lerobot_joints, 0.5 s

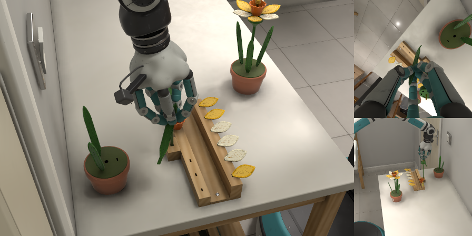R joints -9 56 69 7 64 104, 679 126 187, -17 9 -98, -16 -99 -6, 0, tips 0 -7 147, 14 -3 146, 7 6 147, -5 7 148, -13 -4 146. Torso joints 807. Base. Camera 822 677 704, -20 -71 -68, -96 27 0
{"j1.pos": -8.8, "j2.pos": 56.3, "j3.pos": 69.0, "j4.pos": 7.2, "j5.pos": 63.8, "j6.pos": 103.8, "grip.pos": 0, "thumb_x.pos": 0.0, "thumb_y.pos": -6.6, "thumb_z.pos": 146.7, "index_x.pos": 13.9, "index_y.pos": -3.3, "index_z.pos": 145.6, "middle_x.pos": 6.6, "middle_y.pos": 5.9, "middle_z.pos": 147.0, "ring_x.pos": -4.8, "ring_y.pos": 7.2, "ring_z.pos": 148.4, "little_x.pos": -12.9, "little_y.pos": -4.1, "little_z.pos": 145.6, "t1.pos": 806.6, "forward.pos": 0.0, "left.pos": 0.0, "turn_left.pos": 0.0}

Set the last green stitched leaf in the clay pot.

{"j1.pos": -2.8, "j2.pos": 58.4, "j3.pos": 65.8, "j4.pos": 20.5, "j5.pos": 61.8, "j6.pos": 125.7, "grip.pos": 3, "thumb_x.pos": 0.5, "thumb_y.pos": 5.5, "thumb_z.pos": 139.4, "index_x.pos": -1.9, "index_y.pos": 0.6, "index_z.pos": 135.8, "middle_x.pos": -6.3, "middle_y.pos": -8.0, "middle_z.pos": 134.2, "ring_x.pos": 7.6, "ring_y.pos": -12.2, "ring_z.pos": 133.0, "little_x.pos": 0.8, "little_y.pos": 1.7, "little_z.pos": 136.8, "t1.pos": 806.6, "forward.pos": 0.0, "left.pos": 0.0, "turn_left.pos": 0.0}
